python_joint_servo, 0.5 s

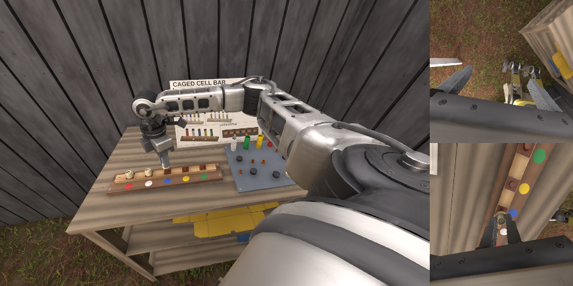R joints 88 40 -91 94 -92 88 -34, 475 -176 74, 0 0 -100, -100 3 0, 18. L joints -4 127 26 106 131 -95 29, 340 331 318, 0 0 -100, 0 -100 0, 110. Torso joints 406. Base. Head -44 38. Camera 102 -60 434, 57 -54 -62, -69 -72 0
right.servo_j([1.535, 0.699, -1.584, 1.647, -1.603, 1.536, -0.591])
right.gripper.move(0.018)
left.servo_j([-0.076, 2.218, 0.449, 1.857, 2.289, -1.667, 0.499])
left.gripper.move(0.110)
torso.move(0.406)
base.move(0.000, 0.000, 0.000)
head.move(-0.766, 0.669)

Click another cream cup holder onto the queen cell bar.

right.servo_j([1.499, 0.696, -1.599, 1.640, -1.633, 1.500, -0.593])
right.gripper.move(0.000)
head.move(-0.764, 0.669)
